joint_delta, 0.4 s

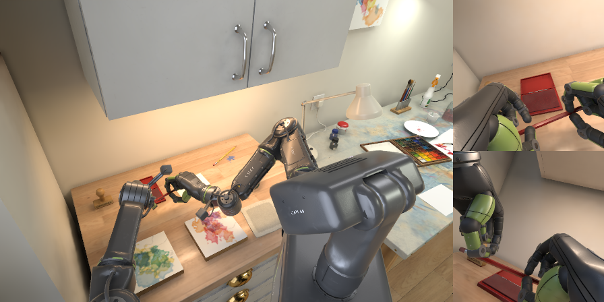R joints 99 80 -134 137 -27 -76 130, 467 -342 89, 76 -4 -64, 58 -39 71, 0, tips 18 34 107, 20 51 109, 7 44 66, -10 40 59, -21 40 54. L joints 91 -13 -93 59 -102 45 -127, 503 -281 93, -17 -33 -93, -85 53 -4, 1, tips 18 -33 106, 19 -54 108, 6 -44 66, -10 -42 59, -21 -41 54. Torso joints 381. Camera 149 272 774, 16 -78 -60, -97 -23 4

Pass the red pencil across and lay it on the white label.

R500500500500500500500501t500503498i501496498m500501500r500502500l500500499 L500500500500500500500519t499510500i498483499m500500507r500500503l500502505
